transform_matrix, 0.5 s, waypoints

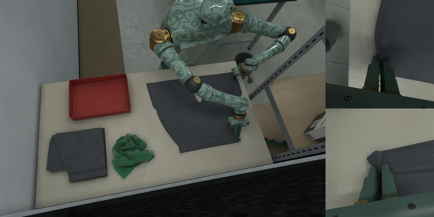R 719 49 19, 64 -10 -77, -16 -99 0, 9. L 346 235 17, -25 4 -97, -17 -99 0, 5. Base. Camera 818 -529 1136, -33 18 -93, 35 94 6
right matrix: 0.755 -0.161 0.635 0.719 -0.124 -0.987 -0.103 0.049 0.644 -0.001 -0.765 0.019; gripper: 0.009
left matrix: 0.953 -0.167 -0.253 0.346 -0.161 -0.986 0.044 0.235 -0.257 -0.002 -0.966 0.017; gripper: 0.005
base: 0.000 0.000 0.000

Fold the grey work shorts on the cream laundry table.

right matrix: 0.761 -0.159 0.629 0.720 -0.123 -0.987 -0.101 0.047 0.638 -0.001 -0.770 0.018; gripper: 0.004
left matrix: 0.955 -0.168 -0.243 0.345 -0.163 -0.986 0.042 0.234 -0.247 -0.001 -0.969 0.015; gripper: 0.004
